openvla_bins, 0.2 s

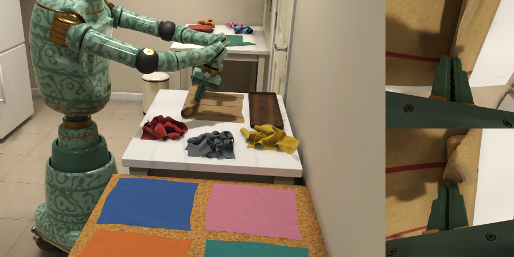R 18 -119 1784, -37 83 43, -93 -29 -23, 2. L 39 -194 1969, -36 84 40, -93 -37 -6, 2. Base. Camera 1461, 2 -92 -38

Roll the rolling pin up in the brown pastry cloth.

131 130 129 116 142 133 0 131 130 129 128 129 125 12 128 128 128
